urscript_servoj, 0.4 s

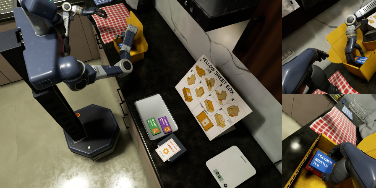R joints -15 67 -56 45 73 -65 -41, 513 203 61, 0 0 -100, 4 100 0, 47, tips 14 16 124, 20 78 125, 4 78 126, -12 78 122, -28 75 109. L joints 92 27 -33 108 89 -91 -49, 397 380 193, 54 -29 -79, -70 37 -61, 96, tips 15 12 123, 21 -105 124, 4 -106 126, -13 -107 122, -28 -105 102. Torso joints 598. Base. Camera 114 -841 1067, 25 48 -84, 89 -46 0
servoj([-0.2666, 1.1702, -0.9793, 0.7822, 1.2781, -1.1427, -0.7139]) # right
rq_move(131) # right
set_thumb([0.014, 0.016, 0.124]) # right
set_index([0.020, 0.078, 0.125]) # right
set_middle([0.004, 0.078, 0.126]) # right
set_ring([-0.012, 0.078, 0.122]) # right
set_little([-0.028, 0.075, 0.109]) # right
servoj([1.6118, 0.4636, -0.5774, 1.8900, 1.5589, -1.5806, -0.8544]) # left
rq_move(0) # left
set_thumb([0.015, 0.012, 0.123]) # left
set_index([0.021, -0.105, 0.124]) # left
set_middle([0.004, -0.106, 0.126]) # left
set_ring([-0.013, -0.107, 0.122]) # left
set_little([-0.028, -0.105, 0.102]) # left
set_torso([0.598])
set_base([0.000, 0.000, 0.0000])

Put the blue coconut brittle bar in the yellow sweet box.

servoj([-0.2780, 1.1284, -0.9847, 0.7414, 1.2775, -1.0899, -0.7617]) # right
rq_move(169) # right
set_thumb([0.015, 0.037, 0.120]) # right
set_index([0.021, 0.067, 0.124]) # right
set_middle([0.004, 0.070, 0.124]) # right
set_ring([-0.012, 0.075, 0.121]) # right
servoj([1.6116, 0.4631, -0.5777, 1.8896, 1.5584, -1.5803, -0.8554]) # left
set_little([-0.028, -0.105, 0.103]) # left
set_base([0.000, 0.000, -0.0002])
